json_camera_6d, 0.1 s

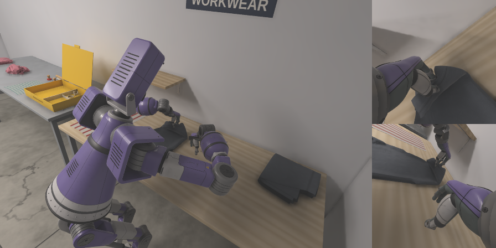R 49 144 1148, -7 84 53, -24 -53 81, 60, tips 15 9 124, 21 84 126, 4 84 125, -13 85 122. L -76 10 1388, -5 83 56, -60 42 -68, 3, tips 16 -34 124, 24 -52 126, 7 -52 126, -13 -48 122. Base. Camera 1639, 7 -84 -53
{"right": {"position": [0.049, 0.144, 1.148], "rotation": [-0.967, 0.070, -0.244, -0.243, -0.535, 0.810], "gripper": 0.060, "thumb": [0.015, 0.009, 0.124], "index": [0.021, 0.084, 0.126], "middle": [0.004, 0.084, 0.125], "ring": [-0.013, 0.085, 0.122]}, "left": {"position": [-0.076, 0.010, 1.388], "rotation": [0.799, 0.368, -0.475, -0.599, 0.421, -0.681], "gripper": 0.003, "thumb": [0.016, -0.034, 0.124], "index": [0.024, -0.052, 0.126], "middle": [0.007, -0.052, 0.126], "ring": [-0.013, -0.048, 0.122]}, "base": [0.000, 0.000, 0.000]}

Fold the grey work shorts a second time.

{"right": {"position": [0.049, 0.144, 1.148], "rotation": [-0.967, 0.070, -0.244, -0.242, -0.534, 0.810], "gripper": 0.061, "thumb": [0.015, 0.009, 0.124], "index": [0.021, 0.085, 0.126], "middle": [0.004, 0.084, 0.125], "ring": [-0.013, 0.085, 0.122]}, "left": {"position": [-0.088, 0.016, 1.370], "rotation": [0.798, 0.372, -0.473, -0.600, 0.432, -0.673], "gripper": 0.000, "thumb": [0.019, -0.067, 0.110], "index": [0.019, -0.034, 0.117], "middle": [0.005, -0.041, 0.120], "ring": [-0.013, -0.047, 0.121]}, "base": [0.000, 0.000, 0.000]}
